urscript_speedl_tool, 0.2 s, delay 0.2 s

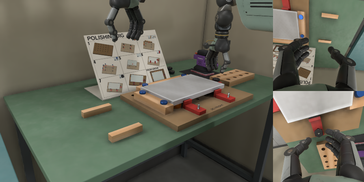R 394 298 1090, 0 100 0, -47 0 88, 39, tips 0 -29 145, 23 27 147, 0 28 147, -23 27 146. L -40 102 778, 0 100 0, -78 0 -63, 54, tips 0 37 145, 23 -35 146, 0 -35 146, -23 -35 146. Base. Camera 405, 0 36 93, 100 0 0

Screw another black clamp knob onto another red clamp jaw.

speedl(in_tool([-0.004, -0.003, -0.001, 0.00, 0.00, 0.00]), a=5) # right
rq_move(175) # right
set_thumb([0.000, 0.000, 0.000]) # right
set_index([0.000, 0.000, 0.000]) # right
set_middle([0.000, 0.000, 0.000]) # right
set_ring([0.000, 0.000, 0.000]) # right
speedl(in_tool([0.003, -0.002, -0.002, 0.00, 0.00, 0.00]), a=5) # left
rq_move(145) # left
set_thumb([0.000, 0.000, 0.000]) # left
set_index([0.000, 0.000, 0.000]) # left
set_middle([0.000, 0.000, 0.000]) # left
set_ring([0.000, 0.000, 0.000]) # left
set_base([-0.033, -0.123, 0.39])
